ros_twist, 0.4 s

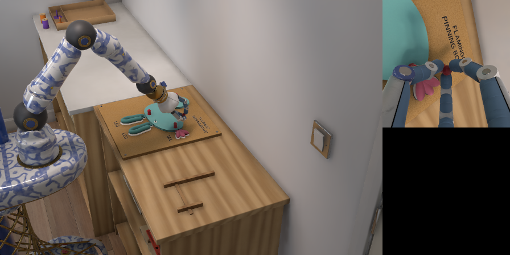R 637 48 85, 62 14 -78, 58 -75 32, 11, tips 0 -13 146, 12 7 146, -12 7 146. Base. Camera 45 -1510 1151, 31 77 -56, 92 -38 -2

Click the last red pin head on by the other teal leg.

twist: {linear: {x: -0.165, y: 0.145, z: -0.024}, angular: {x: 0.02, y: 0.04, z: 0.05}}
gripper: {position: 0.000}
thumb: {thumb_x: 0.000, thumb_y: 0.000, thumb_z: 0.000}
index: {index_x: 0.000, index_y: 0.000, index_z: 0.000}
middle: {middle_x: 0.000, middle_y: 0.000, middle_z: 0.000}
cmd_vel: {linear: {x: 0.000, y: 0.000}, angular: {z: 0.000}}
